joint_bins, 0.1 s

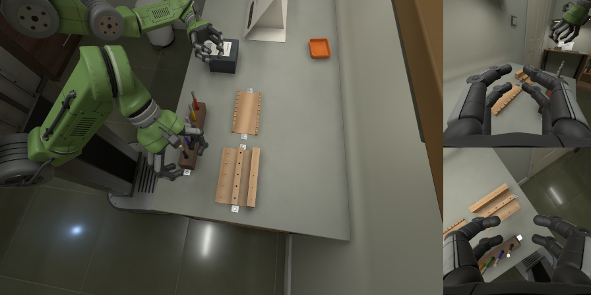R joints -24 -35 70 91 98 142 -95, 447 -148 239, 38 -30 -88, -62 -79 0, 49, tips 18 -33 132, 18 33 132, -18 33 132, -18 -33 132. L joints 45 -15 57 33 135 -132 34, 478 251 190, 50 -87 0, -87 -50 0, 18, tips 18 17 147, 18 -17 147, -18 -17 147, -18 17 146. Torso joints 778. Base. Camera 561 -296 716, -7 37 -93, 100 6 -5

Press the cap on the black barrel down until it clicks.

132 130 130 125 129 128 124 100 128 128 128 128 128 128 128 128 128 128 128 128 128 128 128 128 128 128 128 35 128 128 128 128 128 128 128 128 128 128 128 128 128 128 128 128
